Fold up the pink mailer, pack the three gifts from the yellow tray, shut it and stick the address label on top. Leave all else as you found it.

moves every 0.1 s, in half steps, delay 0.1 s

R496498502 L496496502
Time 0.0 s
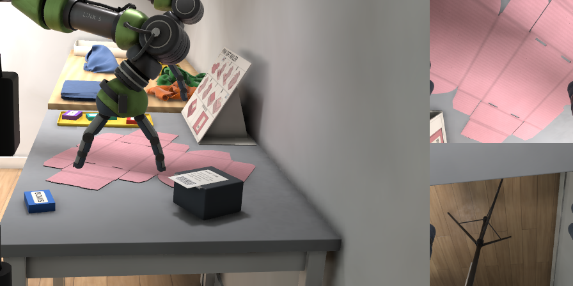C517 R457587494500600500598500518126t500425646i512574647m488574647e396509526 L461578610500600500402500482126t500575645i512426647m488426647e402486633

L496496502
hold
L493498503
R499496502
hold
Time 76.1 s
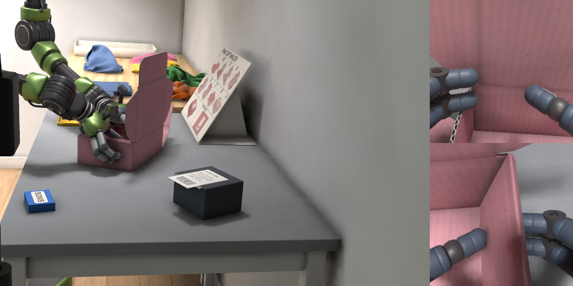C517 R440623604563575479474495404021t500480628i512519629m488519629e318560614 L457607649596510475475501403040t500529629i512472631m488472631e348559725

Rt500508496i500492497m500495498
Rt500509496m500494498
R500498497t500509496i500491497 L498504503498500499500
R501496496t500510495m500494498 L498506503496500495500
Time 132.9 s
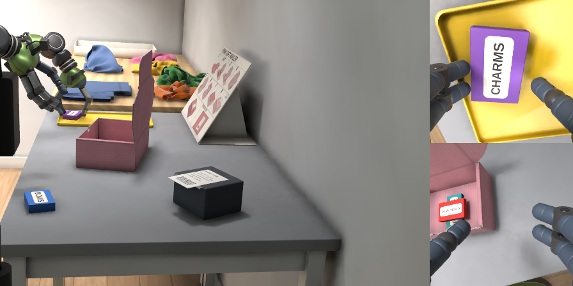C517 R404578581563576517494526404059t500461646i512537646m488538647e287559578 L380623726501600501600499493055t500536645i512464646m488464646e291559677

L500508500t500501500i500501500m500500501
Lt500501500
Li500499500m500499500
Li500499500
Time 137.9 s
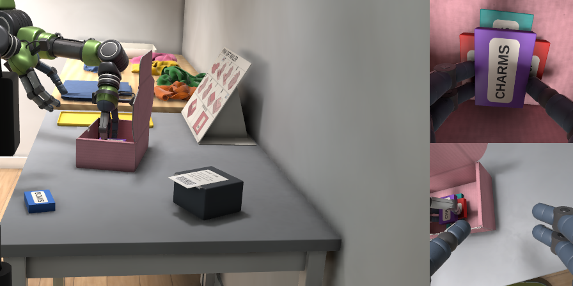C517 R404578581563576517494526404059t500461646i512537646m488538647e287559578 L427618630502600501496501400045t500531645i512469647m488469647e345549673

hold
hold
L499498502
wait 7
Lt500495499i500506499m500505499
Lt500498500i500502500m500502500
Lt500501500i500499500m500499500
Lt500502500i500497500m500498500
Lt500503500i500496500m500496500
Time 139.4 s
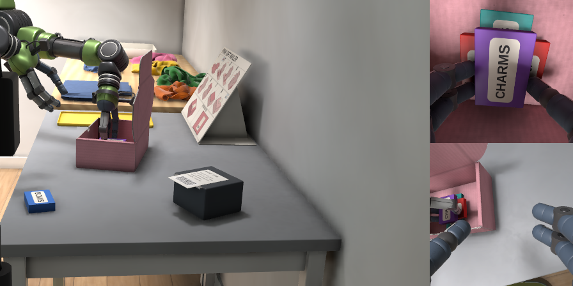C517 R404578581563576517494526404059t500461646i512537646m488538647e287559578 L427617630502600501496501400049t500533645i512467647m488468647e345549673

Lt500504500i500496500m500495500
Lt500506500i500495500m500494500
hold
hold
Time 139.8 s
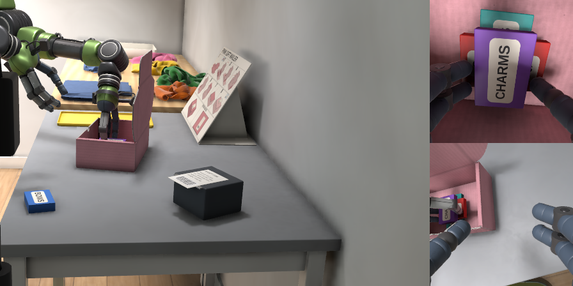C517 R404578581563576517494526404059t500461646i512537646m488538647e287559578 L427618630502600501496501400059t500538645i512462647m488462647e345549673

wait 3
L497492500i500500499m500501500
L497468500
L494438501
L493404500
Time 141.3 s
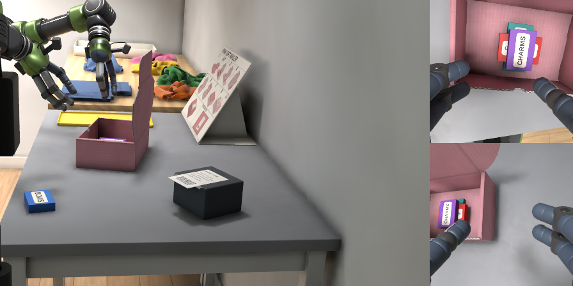C517 R416577581564574523512520403059t500461646i512537646m488538647e305559573 L424584646526596491498491400061t500539645i512462647m488462647e326557683

R606484492485454487500 L487456606482496456500
R605484493483454486500 L492454605482498456500
R605484493483454486500 L500456600485502455500
R607484494483456486500 L519464587489514460500
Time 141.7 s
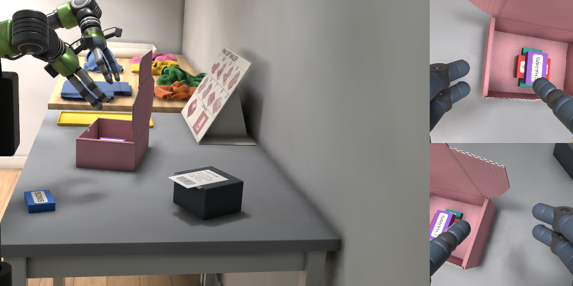C517 R434575580562571533538509408059t500461646i512537646m488538647e328554567 L423577663549585482497481402061t500539645i512462647m488462647e313559687

R599484494486458488500 L539474569497526466500
R568488497491472491500 L557484548504536473500
L566490532511540478500
R507498500497496498500 L568494521513542482500
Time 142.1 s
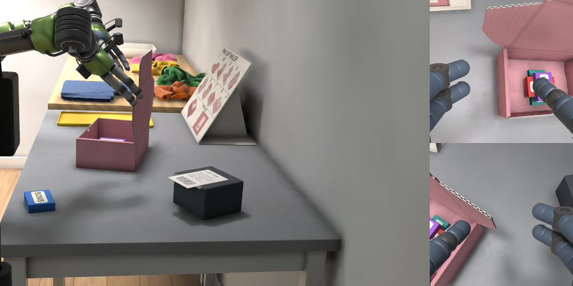C517 R449573580558570542558500418059t500461646i512537646m488538647e344546563 L430572674561574472479481404061t500539645i512462647m488462647e320558690

L569494517514544483500
R496496499 L570496515515544486500
L571496513515544486500
L573496515516542487500
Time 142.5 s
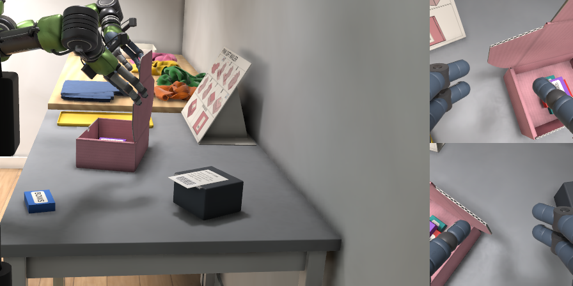C517 R450573580558570541559499419059t500461646i512537646m488538647e344546563 L442572677560571462454492412061t500539645i512462647m488462647e337553694

L567496513514540488500
L545496509511528491500
hold
hold
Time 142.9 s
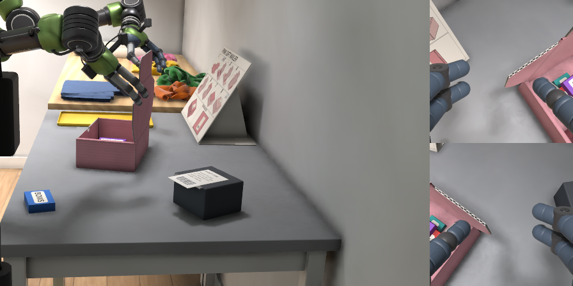C517 R450573579558570541558499419059t500461646i512537646m488538647e344546563 L452572679556570455436502423061t500539645i512462647m488462647e349547697

hold
hold
hold
hold
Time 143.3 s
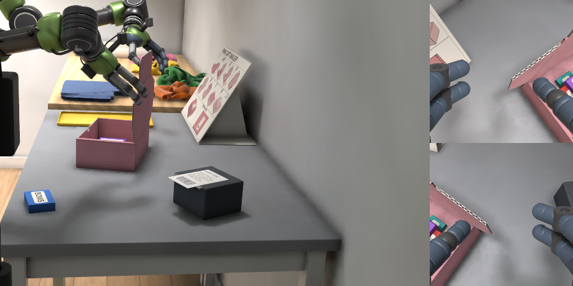C517 R450573579558570541558499419059t500461646i512537646m488538647e344546563 L452571679556570455436502423061t500539645i512462647m488462647e349547697

hold
L499500502
hold
hold
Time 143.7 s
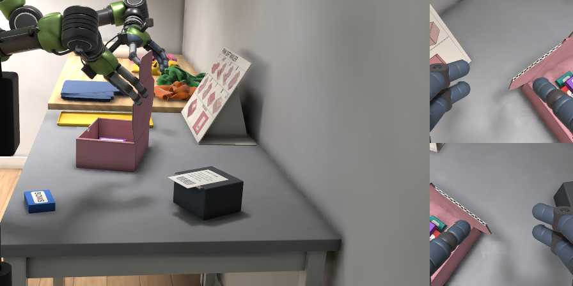C517 R450573579558570541558499419059t500461646i512537646m488538647e344546563 L452572679556570455436502423061t500539645i512462647m488462647e350547697

hold
R499514512 L500514486
R500528524 L502528472t500497501i500503500m500503500
R499540536t500505500i500496500m500496500 L500538461t500494499i500504499m500505499
R498538538t500503500i500497500m500497500 L498538462t500497500i500503500m500503500
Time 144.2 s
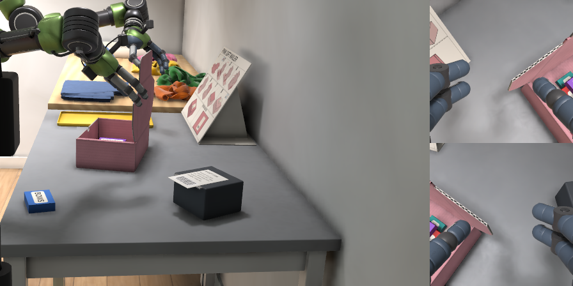C517 R450576582558570541558499419059t500461646i512537646m488538647e344546564 L453574676556570455436502423058t500538646i512463647m488463647e349547696

R499532533t500501500i500499500m500499500 L494532467t500496500i500503500m500503500
R498524528t500507498i500494499m500494499 L495524472t500491499i500508499m500508499
R502514518t500504500i500497500m500497500 L498514479t500499500i500501500m500501500
R504506512t500505500i500495500m500495500 L503506485t500494499i500506499m500506499
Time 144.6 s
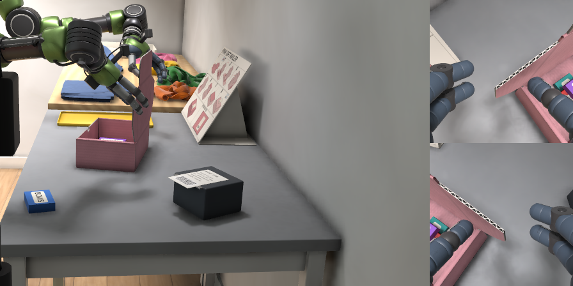C517 R450581587558570541558499419049t500467645i512533646m488533646e343547566 L453580671556570455436502423045t500531645i512469646m488469646e348548694

R506500509t500504501i500496501m500496501 L507502490t500498501i500503501m500502501
R507498507t500504500i500495500m500495500 L506498492t500497500i500503500m500502500
R503498507t500505500i500495500m500495500 L502498494t500491498i500507499m500507499
R498498506t500505500i500495500m500494500 L496498495t500496500i500505500m500505500
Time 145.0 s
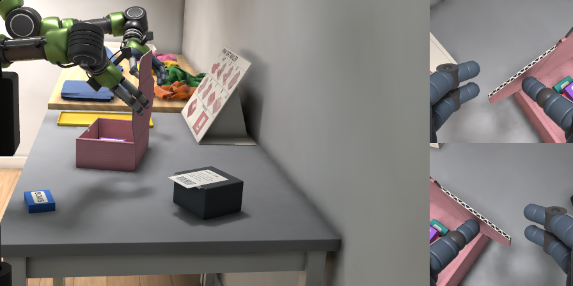C517 R451582589558570541558499419040t500471645i512528647m488528647e344546567 L454581669556570455436502423040t500528645i512472647m488472646e349548693

R493498507t500505500i500495500m500495500 L492498494t500497501i500504500
R490498508500504500500t500505500i500495500m500495500 L489498492t500498502i500504501m500503501
R481500509500516500500t500505500i500495500m500495500 L481498492498486499500t500497500i500504500m500504500
R473500510500532500500t500505499i500496499m500496499 L473500490498470499500i500502500m500502500
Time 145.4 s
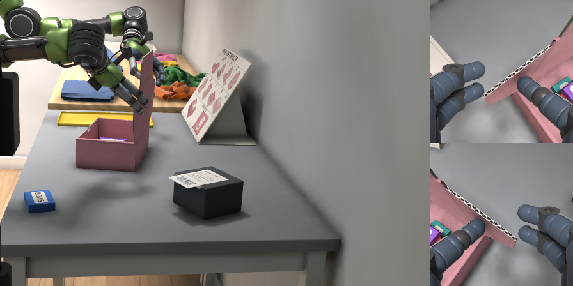C517 R451582590559570541558499418028t500477645i512522647m488522647e342548568 L453581668556570456436502423029t500523646i512477647m488477647e347549693

R466500513500542500500t500511496i500491497m500491497 L466500489498458499500t500491497i500507498m500508498
R466496517503548500500t500499500i500495500m500499500 L464498485498452499500t500488496i500509497m500510497
R469496523503548500500t500498501 L465498480498452499500t500484494i500513496m500514496
R472498526503548500500i500499502m500501501 L470498476498452499500t500485494i500511496m500515495
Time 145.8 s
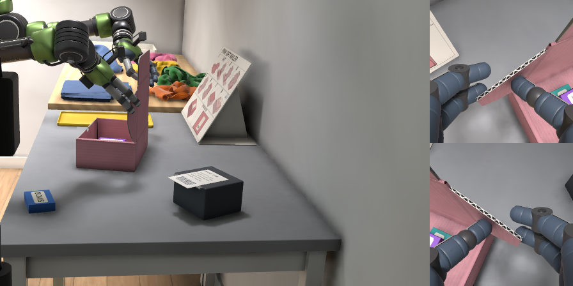C517 R446582592566570526537499407020t500481644i512516645m488521647e329554572 L448581666565570469455502411016t500515643i512485645m488480646e333555689

R475500532500548500500t500502500i500499500m500496499 L474500472498452499500t500486495i500510497m500518494
R477500535500548500500t500511496i500494497m500489496 L476498468498450499500i500507498m500518493
R482498539500548500500t500518493i500488495m500481494 L479498463498450499500i500507498m500518493
R487498542500550500500t500518492i500487495m500480493 L483498458498452499500t500492497i500508497m500516494
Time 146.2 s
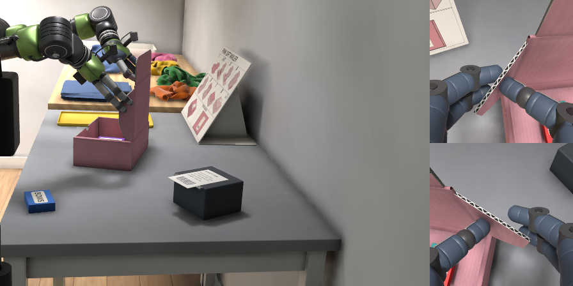C517 R442582596571571507511500401015t500485644i512512645m488521647e318557576 L445581662571570488482502402000t500507641i512493642m488486645e322558686

R495498545501550498500t500513494i500490496m500481493 L491498454498452499500
R502498546501548498500t500509496i500492497m500482493 L495500455500454500500i500508497m500513495
R503498537501540498500t500508498i500492497m500485495 L499498463500460500500t500490496i500510496m500512496
R503496527501530498500i500491497m500489497 L498500474498470499500m500510497
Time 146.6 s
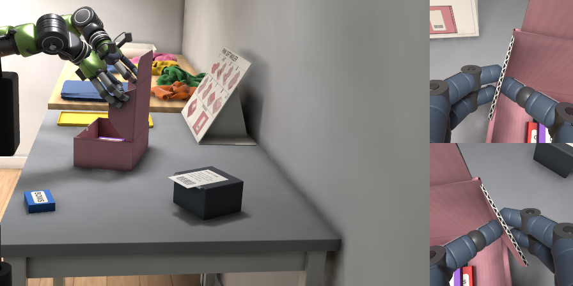C517 R442582603570571487482500402000t500493640i512506643m488511644e316558579 L443581656571570507509501400000t500507642i512493643m488491644e318558683

R495500518503514492500t500509497i500489496 L493504483496486492500i500512494
R487506515506498485500t500510496i500486495m500491497 L485510487492500487500t500489495i500513494
R475512512510488482500t500511495i500485493m500490496 L474514492487512484500i500514494
R464516506517482483500i500484493m500491497 L465518497483518486500m500508497
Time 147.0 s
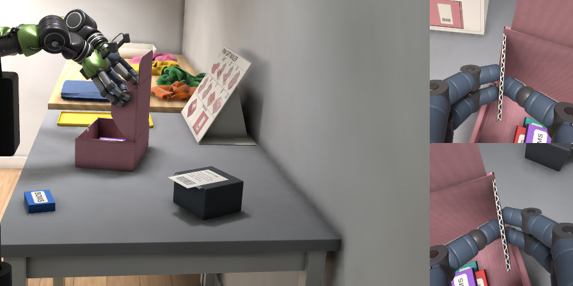C517 R441582606572567483475503403000t500493642i512508644m488509644e312558579 L442581653574567512517498402000t500507642i512492643m488492644e314559683

R459522503520480485500i500483492 L457524502479522488500
R456528501523476485500 L455530505476524488500
R454534499525474486500 L455536505475526487500
R454540499525474486500 L455542505475526487500
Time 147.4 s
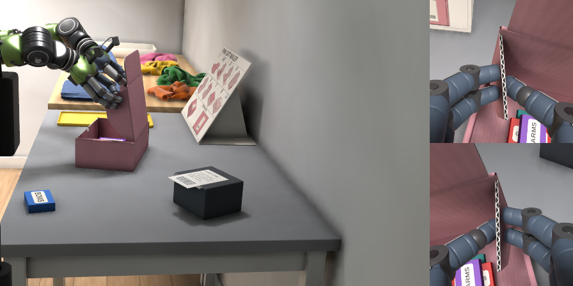C517 R435585606579561499486516402000t500492643i512507644m488508645e302560576 L436584654580560496506485401000t500508643i512492643m488493644e304560686

R458544500525472486500 L459546503474528489500t500487494i500515494m500506498
R460548501525472486500 L464548502474528489500
R467548501522472486500 L469548503476530488500
R473546500521474488500 L474546502478528489500
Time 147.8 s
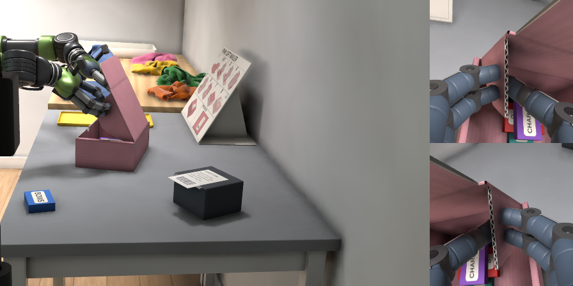C517 R428591606583553518502530405000t500491643i512506643m488508645e296560576 L429590655582552476491471405000t500508643i512492643m488492645e299560686

R483532503514480490500t500514493m500493497 L484530498486520492500
R490518503 L491516496
hold
L499502494500506500500i500516492
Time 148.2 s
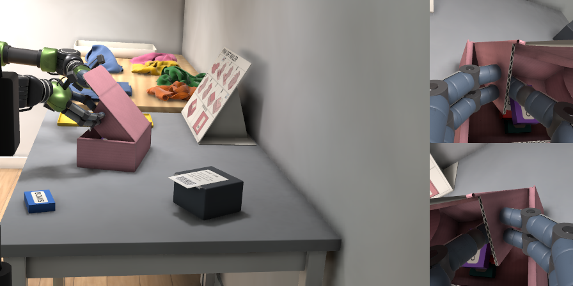C517 R425595605584546529512536408000t500491644i512506643m488508645e296560576 L426595655582546465481464409000t500508644i512492643m488492645e299560686

hold
Rm500494498
hold
R499504502t500508497i500492497m500497499 L498500496t500490495i500513495m500505498
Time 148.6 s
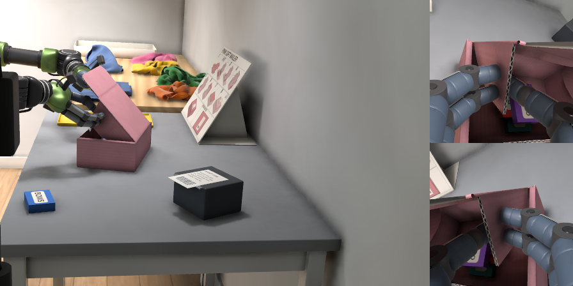C517 R425595605584546529512537408000t500491644i512506643m488508645e296560576 L426595655581546464480464409000t500508644i512492643m488492645e300560686

R498504496t500499500i500499500m500500499 L498502503t500492496i500511496m500503499
R497504490t500499500i500501500m500501500 L497502508t500493497i500510496m500502499
R498504486t500497500i500503501m500503500 L498502510t500494497m500502499
R498502486t500497499i500505500m500504500 L497500508m500502499
Rt500497500i500504500 Lt500495498
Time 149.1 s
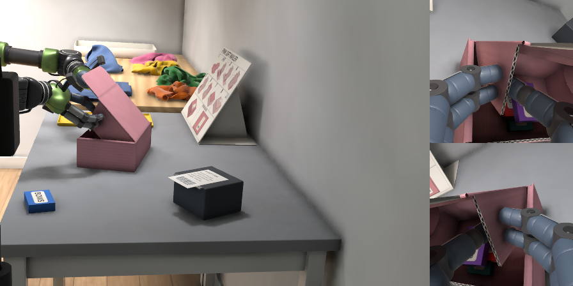C517 R424596604583547530513537408004t500488644i512508644m488511645e296560576 L426595656581546464479464409000t500509644i512493642m488491645e300560686

R482488495m500503500 Li500507497m500502500
R455464498 L497500500t500495498m500501500
R431446500496498499500t500491501i500510502m500509501 Lt500494498i500507498m500502500
R422436504487496498500t500489501i500513502m500511501
